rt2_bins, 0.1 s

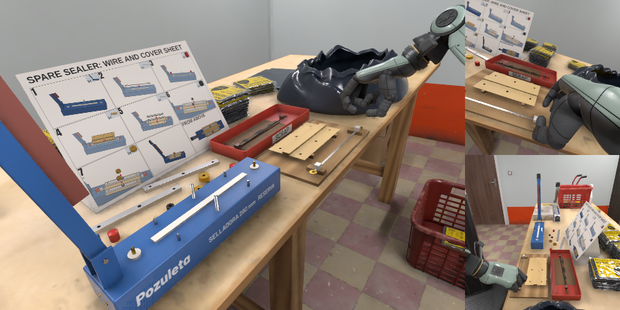R 524 298 57, -26 22 -94, 52 85 6, 12, tips 22 34 129, 23 78 130, 8 53 90, -13 48 80. Base. Camera -239 406 352, 83 28 -48, 27 -96 -9

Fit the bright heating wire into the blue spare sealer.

0 128 128 128 128 128 128 228 128 128 128 128 128 128 128 128 128 128 128 128 128 128 128
